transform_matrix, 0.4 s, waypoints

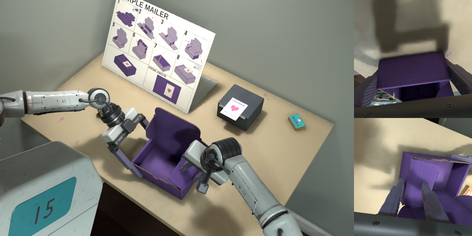R 501 -37 75, 10 43 -90, -4 90 43, 38. L 503 115 19, 0 -68 -74, 100 -1 0, 120. Base. Camera -15 -336 1087, 52 34 -78, 54 -84 -1
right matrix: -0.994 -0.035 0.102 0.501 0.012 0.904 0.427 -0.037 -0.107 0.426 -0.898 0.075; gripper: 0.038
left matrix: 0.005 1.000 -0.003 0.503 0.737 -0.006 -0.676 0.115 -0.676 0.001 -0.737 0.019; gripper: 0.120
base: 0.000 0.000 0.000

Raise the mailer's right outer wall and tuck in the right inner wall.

right matrix: -0.994 -0.034 0.100 0.501 0.011 0.908 0.420 -0.037 -0.105 0.418 -0.902 0.073; gripper: 0.041
left matrix: 0.004 1.000 -0.005 0.503 0.732 -0.007 -0.681 0.115 -0.681 -0.001 -0.733 0.019; gripper: 0.115
